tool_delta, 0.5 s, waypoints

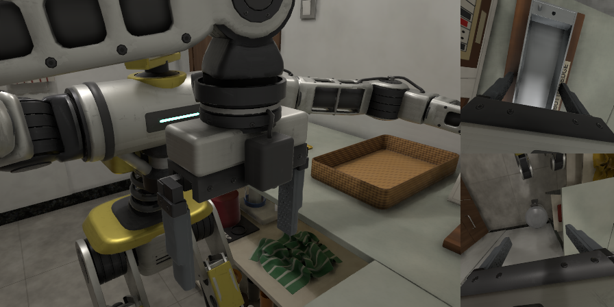R 7 192 251, 0 100 0, 80 0 60, 110. L 588 400 480, 20 95 -25, -78 0 -62, 92. Base. Camera 1246, -1 37 93, 100 2 0

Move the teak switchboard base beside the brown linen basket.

R500500500 L498500505501500501460 B500500500
